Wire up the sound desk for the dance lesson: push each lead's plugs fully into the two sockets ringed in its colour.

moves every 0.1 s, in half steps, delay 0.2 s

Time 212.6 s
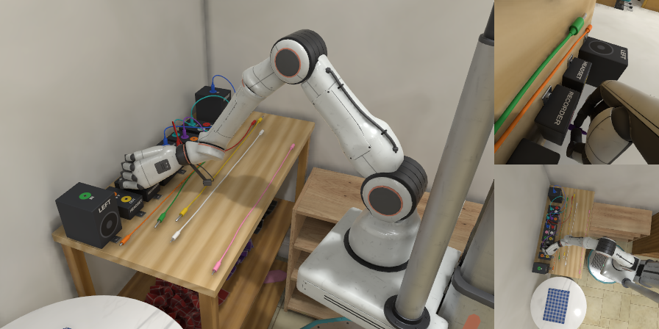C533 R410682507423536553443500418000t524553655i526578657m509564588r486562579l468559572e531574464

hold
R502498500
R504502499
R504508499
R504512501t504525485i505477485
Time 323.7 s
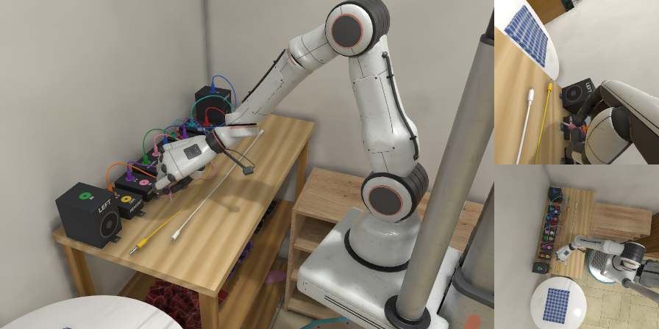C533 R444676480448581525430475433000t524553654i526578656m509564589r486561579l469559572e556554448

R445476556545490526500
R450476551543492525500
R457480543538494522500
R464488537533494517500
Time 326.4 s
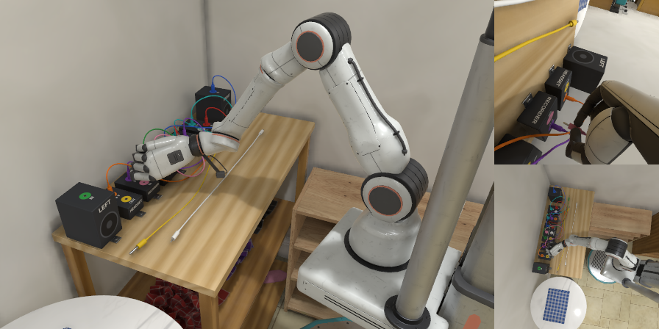C533 R421672502423536553443500418000t525553654i526578656m509564589r485561579l469559572e541564459

R504514499
R502510500
R502508500
R502506500
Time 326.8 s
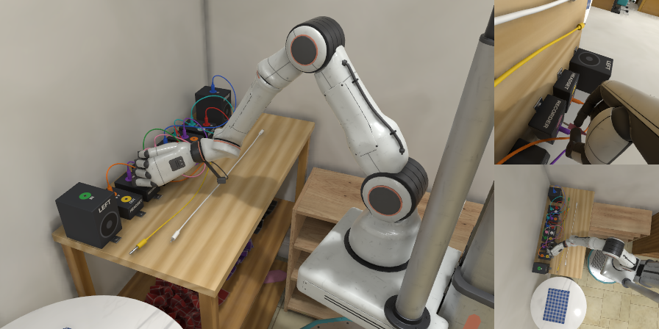C533 R421677502423536553443500418000t525553654i526578656m509564589r485561579l469559572e538567461

R502504500
R502502500
R502502500
Rt502510495i501492496r500500501
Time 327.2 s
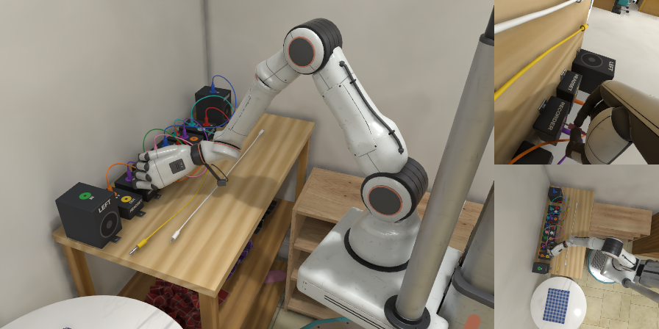C533 R421679502423536553443500418000t525553654i526578656m509564589r485561579l469559572e538568461

Rt502509496i501493497
R502500500
hold
Rt503511495i502491496
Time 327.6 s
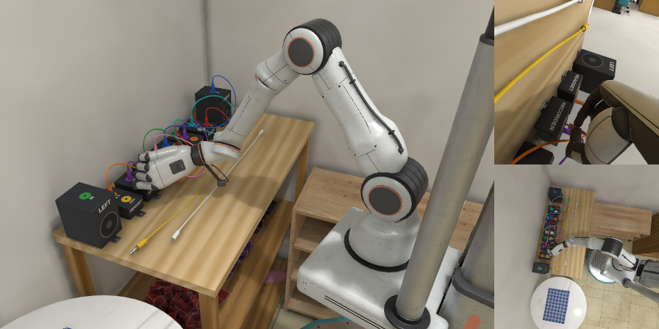C533 R421679502423536553443500418000t525553654i526578656m509564589r485561580l469559572e537568462

R503500497t503512494i502490495
R507504496t503514493i502488494
R507506496t503517491i502486492
R506508499t504520489i503483490
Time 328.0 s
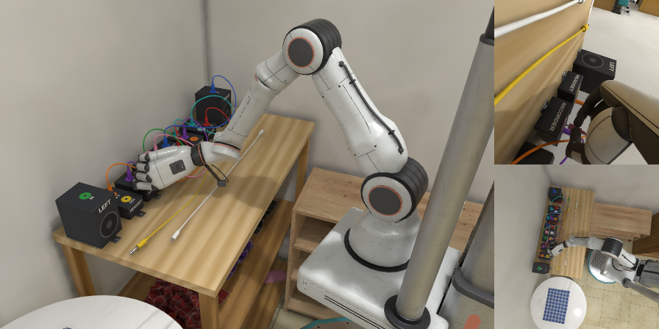C533 R422679502423536553443500418000t525553654i526578657m509564589r486561580l469559572e537568462

R504510499t504522487i504481488
R504512499t505524485i505478486
R506516501t505526484i502474482
R506518499i505475483
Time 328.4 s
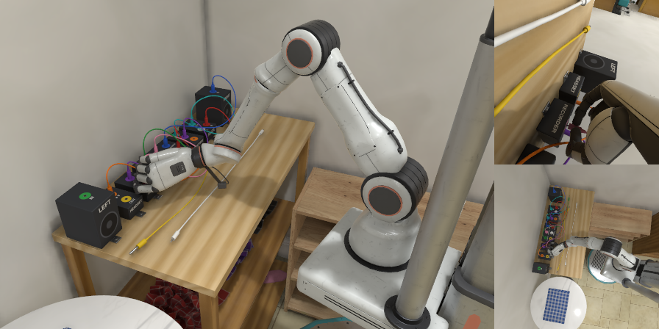C533 R422681502423535553443500418000t525554654i528579657m509564589r486561580l469559572e537569462

R504520499
R504518499
R504518499
Rt505525484i506474482
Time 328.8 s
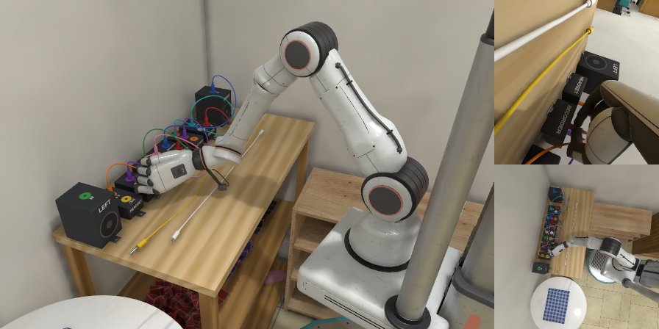C533 R422682502423535553444500417000t524554654i526578657m509564589r486561580l469559572e536570463

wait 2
R503508497
R501500498
R501496498
R501494498
